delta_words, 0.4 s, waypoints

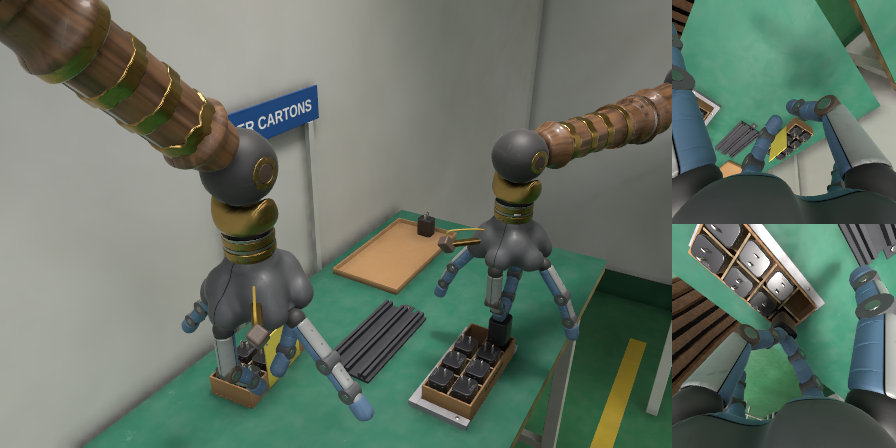R 266 575 792, 0 100 0, 58 0 82, 0, tips 0 -9 177, 116 0 177, 0 7 177, -116 0 177. L -106 483 546, 1 100 1, -58 2 -81, 16, tips 0 18 179, 146 0 158, 0 -17 179, -146 0 157. Camera 682, -2 45 89, 100 4 0

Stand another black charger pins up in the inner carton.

R down 31t500511493i500500500m500484490r500500500 L right 0 close 1t500501500i499500500m500499499r501500501
